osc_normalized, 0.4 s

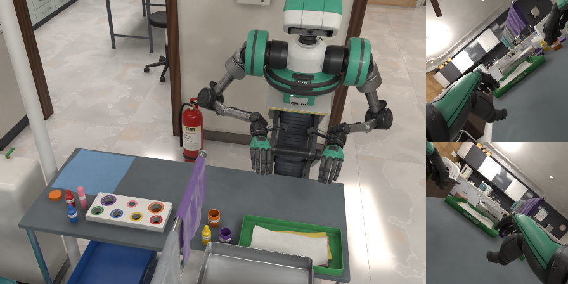R 482 -104 90, 61 11 -79, 77 14 62, 54, tips 15 12 124, 21 81 126, 4 81 126, -13 82 122, -28 84 110. L 481 110 87, 61 -10 -79, -77 15 -62, 54, tips 15 -12 125, 21 -82 125, 4 -82 126, -13 -82 122, -28 -84 109. Base. Camera 1721 -61 1115, -79 -15 -59, -20 98 1

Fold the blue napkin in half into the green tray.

[0.000, 0.000, 0.000, 0.000, 0.000, 0.000, -0.13, 0.000, 0.000, 0.000, 0.000, 0.000, 0.000, 0.000, 0.000, 0.000, 0.000, 0.000, 0.000, 0.000, 0.000, 0.000, 0.000, 0.000, 0.000, 0.000, 0.000, 0.000, -0.14, 0.000, 0.000, 0.000, 0.000, 0.000, 0.000, 0.000, 0.000, 0.000, 0.000, 0.000, 0.000, 0.000, 0.000, 0.000, -0.007, -0.100, 0.000]
